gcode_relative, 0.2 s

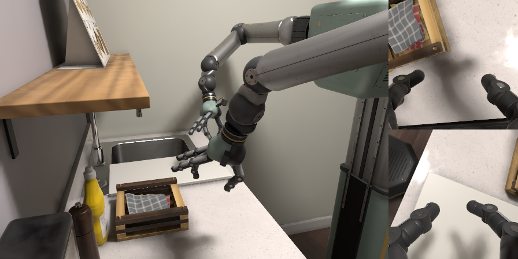R 440 -240 1065, 5 59 -81, 87 37 32, 32, tips 0 -26 145, 23 102 129, 0 24 147, -23 102 129. L 570 136 1094, 21 -34 -92, -86 38 -34, 70, tips 0 44 145, 23 -103 129, 0 -43 147, -23 -102 130. Base. Camera 774 753 1465, -23 -91 -33, -97 25 -1

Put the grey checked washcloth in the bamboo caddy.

T1 G91 G1 X0.0 Y0.0 Z0.0 A0.0 B0.0 C0.0 S31.9
T2 G91 G1 X-22.8 Y14.9 Z3.5 A0.1 B0.6 C-1.0 S69.8
